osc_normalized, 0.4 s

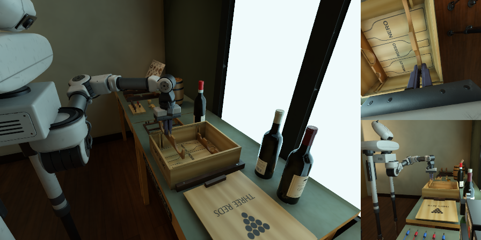R 600 180 164, 0 1 -100, -100 -4 0, 7. Base. Camera 377 -508 576, 34 83 -44, 92 -38 1

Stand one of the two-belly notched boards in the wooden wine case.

[-0.002, -0.010, -0.044, 0.000, 0.000, 0.000, 1.00, 0.000, 0.000, 0.000]
